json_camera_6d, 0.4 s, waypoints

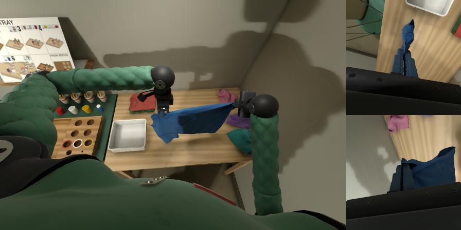R 323 -59 675, 3 -14 99, -4 99 14, 3. L -51 -5 639, -7 61 79, -13 -79 60, 4. Base. Camera 1678, 0 -55 -84
{"right": {"position": [0.323, -0.059, 0.675], "rotation": [0.999, 0.043, -0.026, -0.039, 0.989, 0.144], "gripper": 0.003}, "left": {"position": [-0.051, -0.005, 0.639], "rotation": [-0.989, 0.059, -0.134, -0.129, -0.788, 0.603], "gripper": 0.004}, "base": [0.000, 0.000, 0.000]}

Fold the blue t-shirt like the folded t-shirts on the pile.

{"right": {"position": [0.324, -0.062, 0.683], "rotation": [0.999, 0.044, -0.031, -0.039, 0.989, 0.145], "gripper": 0.000}, "left": {"position": [-0.052, -0.007, 0.645], "rotation": [-0.989, 0.056, -0.136, -0.127, -0.788, 0.603], "gripper": 0.000}, "base": [0.000, 0.000, 0.000]}
